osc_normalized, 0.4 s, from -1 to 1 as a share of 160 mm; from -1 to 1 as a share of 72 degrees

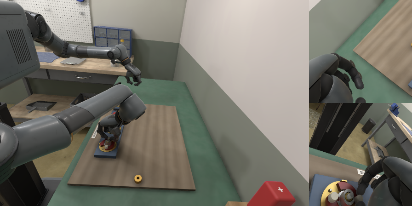R 429 -33 41, -2 3 -100, -86 51 3, 3, tips 17 30 108, 25 55 109, 6 45 63, -14 43 56. L 499 387 109, 0 0 -100, -96 29 0, 5, tips 17 -31 107, 25 -62 109, 6 -43 74, -13 -40 67. Base. Camera 558 -513 512, 8 86 -51, 99 -4 10

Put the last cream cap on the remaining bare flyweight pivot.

[-0.005, 0.001, 0.076, 0.000, 0.000, 0.000, 0.84, -0.002, -0.015, 0.001, 0.001, 0.042, 0.003, 0.000, -0.006, 0.019, -0.001, -0.007, 0.019, 0.000, 0.000, 0.000, 0.000, 0.000, 0.000, 0.90, 0.000, 0.000, 0.000, 0.000, 0.000, 0.000, 0.000, 0.000, 0.000, 0.000, 0.000, 0.000, 0.000, 0.000, 0.000]
